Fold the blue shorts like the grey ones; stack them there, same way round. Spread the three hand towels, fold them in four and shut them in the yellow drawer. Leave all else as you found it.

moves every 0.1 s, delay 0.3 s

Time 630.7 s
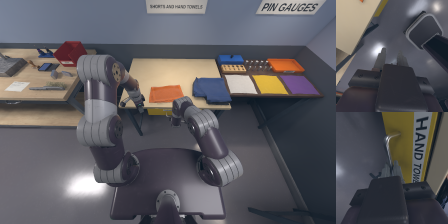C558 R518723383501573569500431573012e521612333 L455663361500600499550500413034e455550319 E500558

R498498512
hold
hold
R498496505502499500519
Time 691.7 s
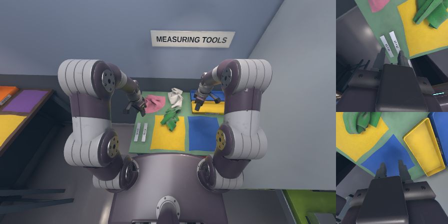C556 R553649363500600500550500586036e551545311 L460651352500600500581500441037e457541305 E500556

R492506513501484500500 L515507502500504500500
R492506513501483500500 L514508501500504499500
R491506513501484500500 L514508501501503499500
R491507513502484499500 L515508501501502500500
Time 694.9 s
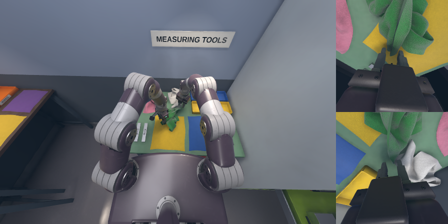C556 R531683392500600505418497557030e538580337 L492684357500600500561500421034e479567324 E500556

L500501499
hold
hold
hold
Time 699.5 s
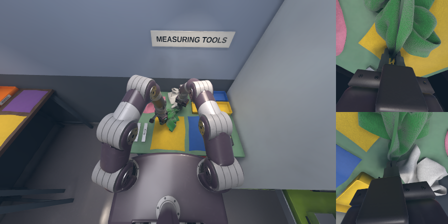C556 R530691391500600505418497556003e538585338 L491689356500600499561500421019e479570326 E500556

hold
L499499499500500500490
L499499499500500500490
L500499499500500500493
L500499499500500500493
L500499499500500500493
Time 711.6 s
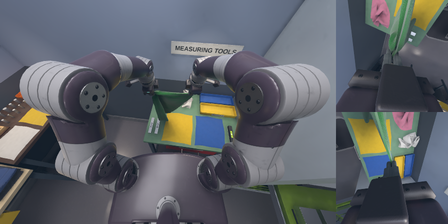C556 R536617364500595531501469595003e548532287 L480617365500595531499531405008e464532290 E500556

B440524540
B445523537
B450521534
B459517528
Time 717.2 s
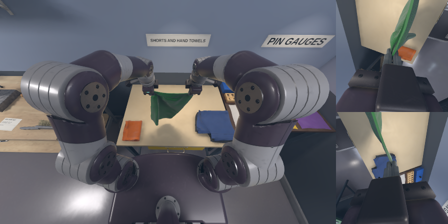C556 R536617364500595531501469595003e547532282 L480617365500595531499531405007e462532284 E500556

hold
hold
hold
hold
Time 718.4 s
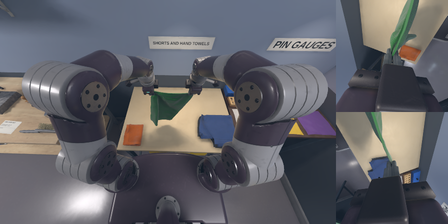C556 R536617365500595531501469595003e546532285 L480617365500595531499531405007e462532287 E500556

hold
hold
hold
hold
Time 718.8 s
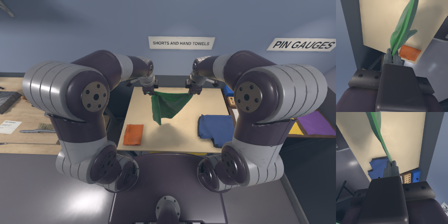C556 R536617365500595531501469595003e546532285 L480617365500595531499531405007e462532287 E500556

hold
hold
hold
hold
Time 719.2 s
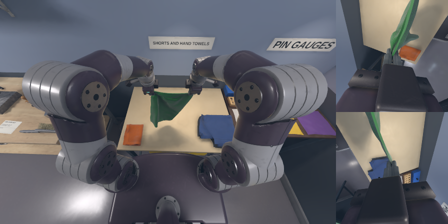C556 R536617365500595531501469595003e546532285 L480617365500595531499531405007e462532287 E500556

hold
hold
hold
hold
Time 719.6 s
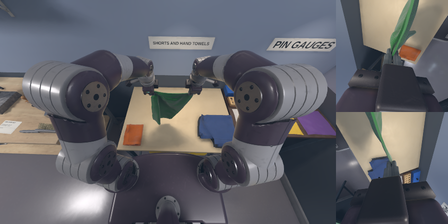C556 R536617365500595531501469595003e546532285 L480617365500595531499531405007e462532287 E500556

hold
hold
hold
hold
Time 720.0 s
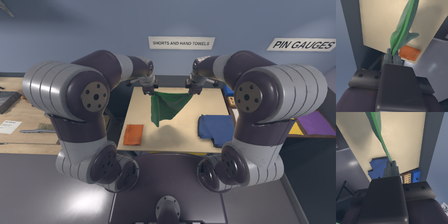C556 R536617365500595531501469595003e546532285 L480617365500595531499531405007e462532287 E500556

hold
hold
hold
hold
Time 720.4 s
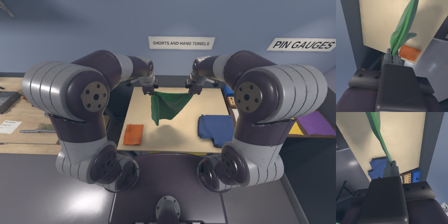C556 R536617365500595531501469595003e546532285 L480617365500595531499531405007e462532287 E500556

hold
hold
hold
hold
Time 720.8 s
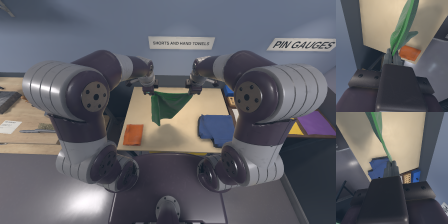C556 R536617365500595531501469595003e546532285 L480617365500595531499531405007e462532287 E500556

hold
hold
hold
hold
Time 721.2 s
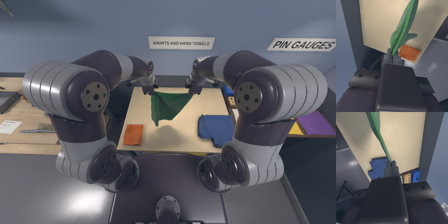C556 R536617365500595531501469595003e546532285 L480617365500595531499531405007e462532287 E500556

hold
hold
hold
hold
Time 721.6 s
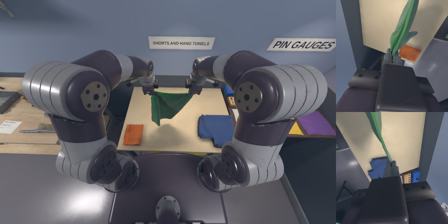C556 R536617365500595531501469595003e546532285 L480617365500595531499531405007e462532287 E500556

hold
hold
hold
hold
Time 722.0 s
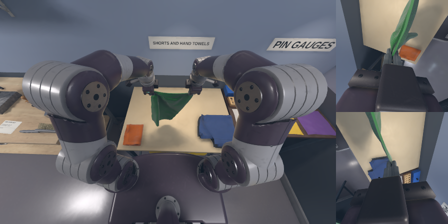C556 R536617365500595531501469595003e546532285 L480617365500595531499531405007e462532287 E500556

hold
hold
hold
hold
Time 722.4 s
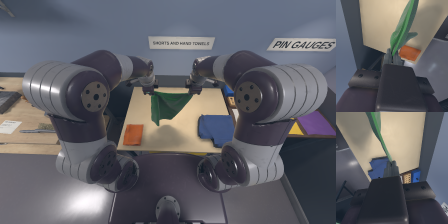C556 R536617365500595531501469595003e546532285 L480617365500595531499531405007e462532287 E500556

hold
hold
hold
hold
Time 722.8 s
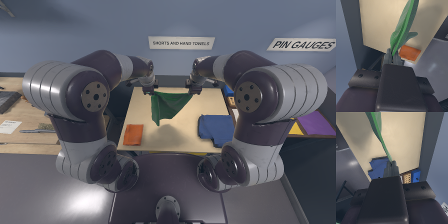C556 R536617365500595531501469595003e546532285 L480617365500595531499531405007e462532287 E500556

hold
hold
hold
hold
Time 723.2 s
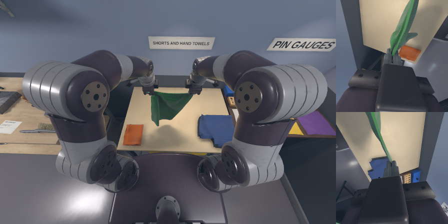C556 R536617365500595531501469595003e546532285 L480617365500595531499531405007e462532287 E500556

hold
hold
R499498499501498500500 L500507496500498496500
R497496500502497499500 L501516493499497492500
R496494500502495499500 L502525490498496488500
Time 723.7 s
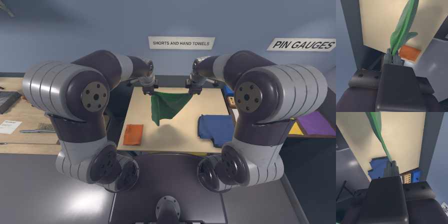C556 R536617365500595531501469595003e546532285 L480617365500595531499531405007e462532287 E500556

R495492501503494499500 L503529489498495485500
R494492501504494499500 L504531489498494484500
R494492500504494498500 L505530490499493483500
R495492500503493499500 L506529493499493483500
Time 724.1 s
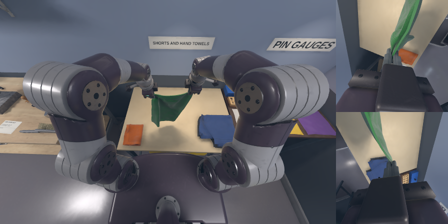C556 R535616365499595533497467595003e546532284 L480623363509595530505529405007e461533288 E500556

R495492501503493499500 L508527495499494483500
R495492502504492499500 L514526496500494483500
R495492501504492499500 L519526497501494483500
R495492500503492500500 L524525496502494483500
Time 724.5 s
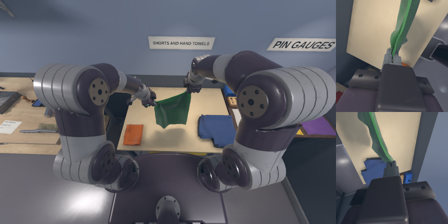C556 R533613366498593537488463592003e546531282 L483637360529591529520524405007e459536293 E500556

R495492500503493500500 L527522496502494483500
R495492501504493500500 L529518497502494483500
R495492501504492500500 L529515498503495483500
R495492501504492500500 L529512502504495482500
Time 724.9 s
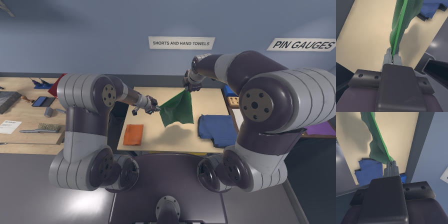C556 R531610367495591541477459588002e546531280 L490648358547582532533518407007e458546297 E500556

R495491501504492500500 L531510506505495482500
R495491501504492500500 L533508510505495483500
R495492501503493500500 L534506512505496483500
R496493501503494500500 L530504512504496486500
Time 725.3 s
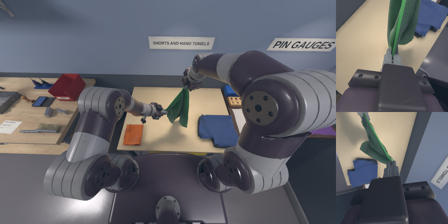C556 R528607368490589545468455583002e547530279 L502656359562568539544512411007e460558299 E500556

R496494501502495500500 L523502509503497489500
L514500504502498493500
hold
L501498498500500499500
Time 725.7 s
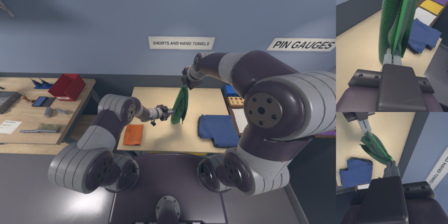C556 R526604369486587548459451577002e547530277 L514659364572550548551507415007e464570303 E500556

R500497498 L501498498
hold
hold
hold
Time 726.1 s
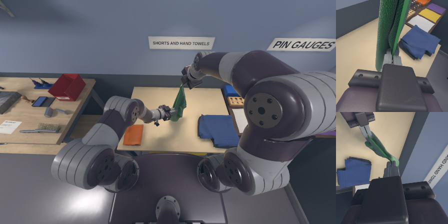C556 R526604369485587548458451576002e547530277 L517659365574545550553505416007e466572304 E500556

hold
hold
L501497498
L501495499500501500517
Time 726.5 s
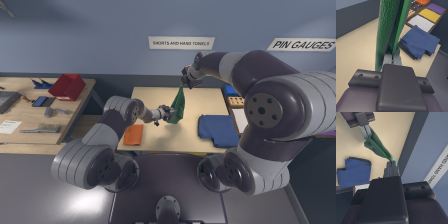C556 R526604369485587548458451576002e547530277 L518659365574545550553505416007e466572304 E500556

L501494499
L502494499500500499504
hold
hold
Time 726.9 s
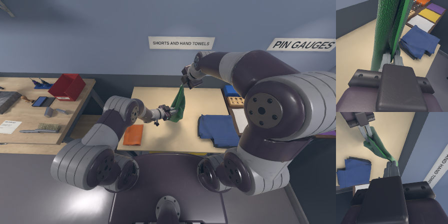C556 R526603369485586548458450576002e547530277 L517659365574545549553505415024e465572304 E500556

hold
hold
hold
hold
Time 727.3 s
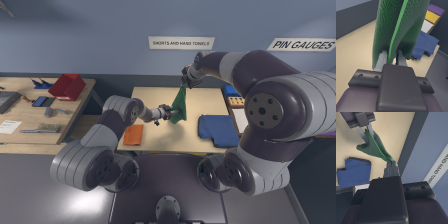C556 R526603369485586548458450576002e547530277 L518657365574545549553505415028e465571304 E500556

hold
hold
hold
hold
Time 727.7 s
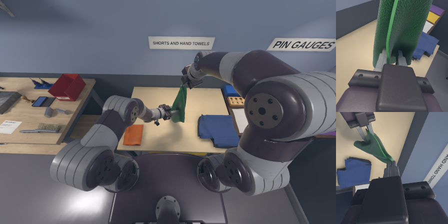C556 R526603369485586548458451576002e547530277 L518657365575545549553505415028e465571304 E500556

hold
hold
hold
hold
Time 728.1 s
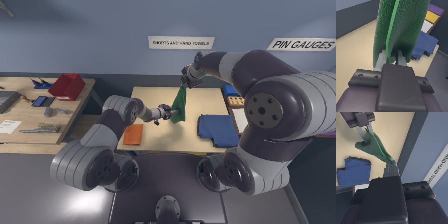C556 R526603369485586548458451576002e547530277 L518657365575545549553505415028e465571304 E500556

hold
hold
hold
hold
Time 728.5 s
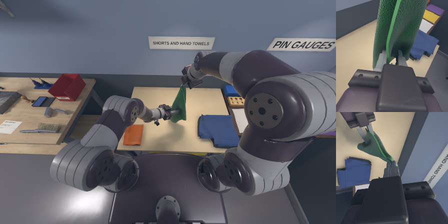C556 R526603369485586548458451576002e547530277 L518657365575545549553505415028e465571304 E500556

hold
hold
hold
hold
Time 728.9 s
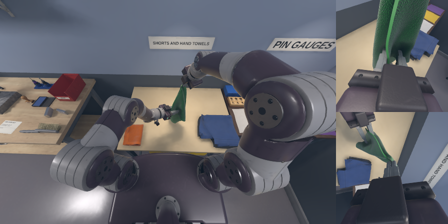C556 R526603369485586548458451576002e547530277 L518657365575545549553505415028e465571304 E500556

hold
hold
hold
hold
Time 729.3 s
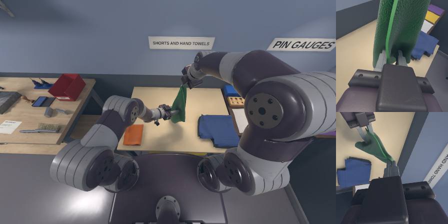C556 R526603369485586548458451576002e547530277 L518657365575545549553505415028e465571304 E500556

hold
hold
hold
hold
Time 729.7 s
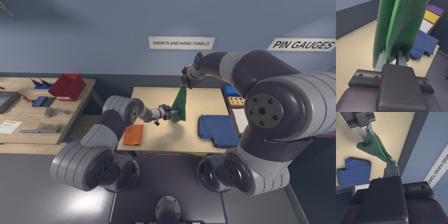C556 R526603369485586548458451576002e547530277 L518657365575545549553505415028e465571304 E500556

hold
hold
hold
hold
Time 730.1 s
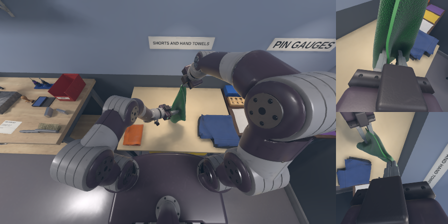C556 R526603369485586548458451576002e547530277 L518657365575545549553505415028e465571304 E500556

hold
hold
hold
hold
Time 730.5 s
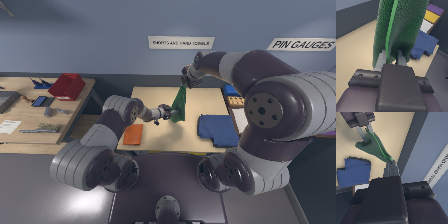C556 R526603369485586548458451576002e547530277 L518657365575545549553505415028e465571304 E500556

hold
L495497497
L491495496500500500494
L490493495500500500496
L490493495
L493496496
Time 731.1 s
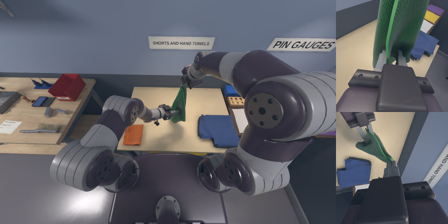C556 R526603369485586548458451576002e547530277 L517657365575545549553505415028e465571303 E500556

L498498498
hold
L500499499500500500488
hold
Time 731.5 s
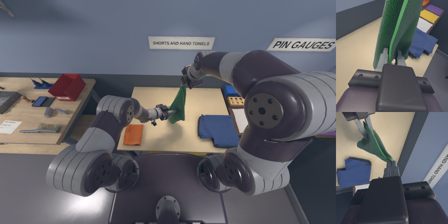C556 R526603369485586548458451576002e547530277 L514655363575545549553505415024e463569302 E500556

hold
hold
L500499499500500500494
L500499499500500500494
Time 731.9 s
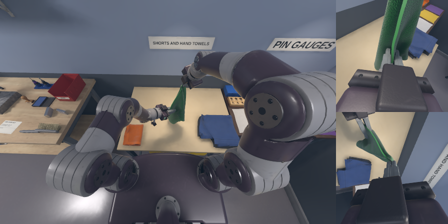C556 R526603369485586548458451576002e547530277 L513655363575545549553504415012e463569302 E500556

hold
hold
hold
hold
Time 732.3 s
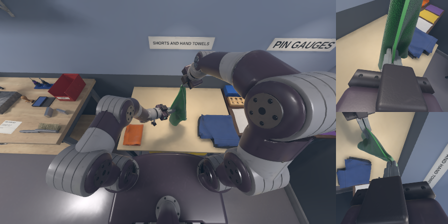C556 R526603369485586548458451576002e547530277 L513655363575545549553504415008e463568302 E500556

hold
hold
hold
hold
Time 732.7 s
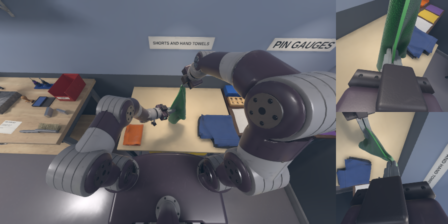C556 R526603369485586548458451576002e547530277 L513655363575545549553504415008e463568302 E500556

hold
hold
hold
hold
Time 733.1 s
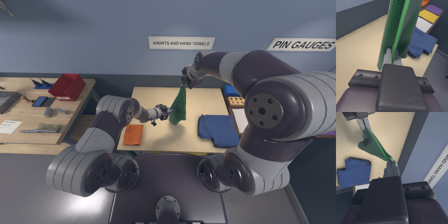C556 R526603369485586548458451576002e547530277 L513655363575545549553504415008e463568302 E500556

hold
hold
hold
hold
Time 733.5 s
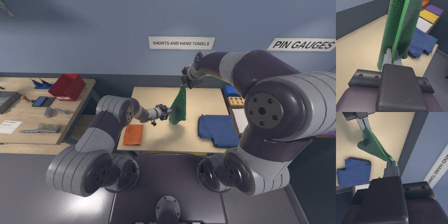C556 R526603369485586548458451576002e547530277 L513655363575545549553504415008e463568302 E500556

hold
hold
hold
hold
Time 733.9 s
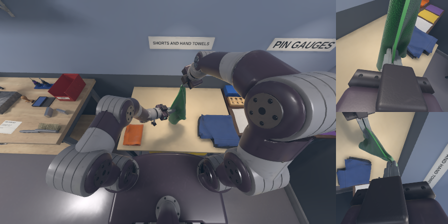C556 R526603369485586548458451576002e547530277 L513655363575545549553504415008e463568302 E500556

hold
R501500498500501500500 L494499496499501504500
R502502497499503500500 L488497493498503507500
R503504496498505500500 L482495490498504511500
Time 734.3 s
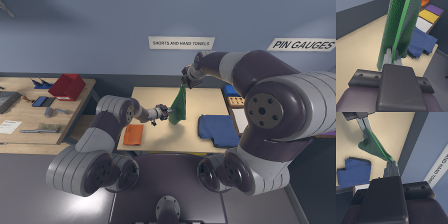C556 R526603369485586548458451576002e547530277 L513655363575545549553504415008e463568302 E500556

R504505496498506500500 L478493489497504513500
R505505496498506500500 L476491490496504515500
R506505497497506500500 L477490491496505515500
R506506497497507500500 L478489494496505515500
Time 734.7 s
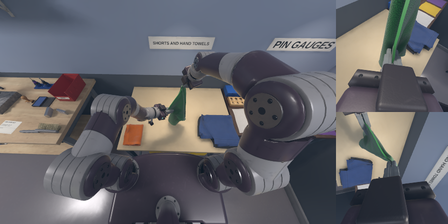C556 R527605369486587547461452578002e547530277 L509654361572553546550507413008e461564300 E500556

R505506497497507500500e499501502 L479489497496505515500e498474500
R505506496497507500500e499502503 L479486500497505516500
R505506497497507500500e499500504 L478484501498505516500e500484500
R505506496497507500500 L479481501499505516500
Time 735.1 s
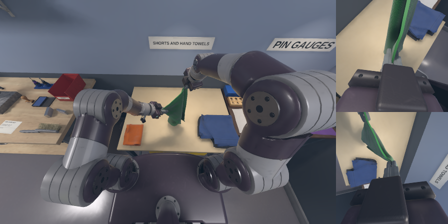C556 R529607368491589545469455583002e547530279 L499650358562569538542512410008e459554296 E500556

R505506496497507500500 L480479501500505516500
R506505496497507501500 L483478501500505516500
R506505496497507501500 L485477503499506516500
R505506496497507501500 L488477503500506515500
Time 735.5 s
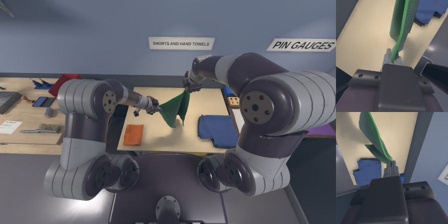C556 R531611367495591542477458588002e547531280 L490645358547582532532518407008e458545294 E500556

R505506497497506501500 L491477504501506515500
R505505497497506501500 L493475505501506515500
R505505496497507501500 L494473507502506515500
R505505496497507501500 L494472509502505515500
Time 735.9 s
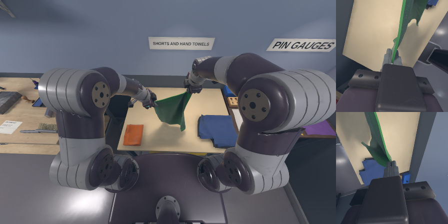C556 R533613366498592538487462592002e546531281 L484636359531591529520523405008e459537291 E500556

R505505496497506501500 L495473509502505515500
R504504497497505501500 L497477508502505513500
R503503498498504500500 L498482507502504510500
R502501498499503500500 L499489503
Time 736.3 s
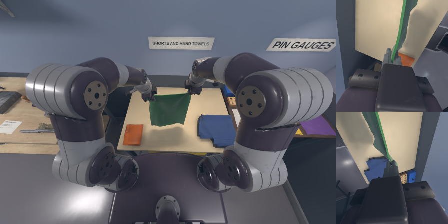C556 R535616365500594534496466594002e546532283 L481625363513595529507528404008e460534288 E500556

hold
hold
hold
hold
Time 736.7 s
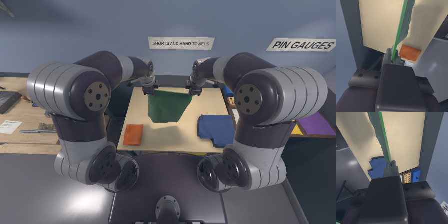C556 R537618364501595531502469595002e546532284 L480618366501595531497531405008e462533288 E500556

hold
hold
hold
hold
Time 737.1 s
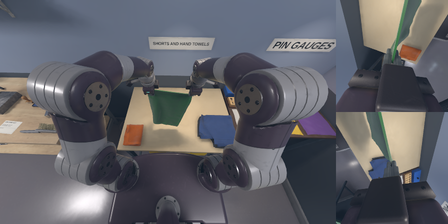C556 R537618364501595531502469595002e546532284 L480618366501595531497531405008e462533288 E500556

hold
hold
hold
hold
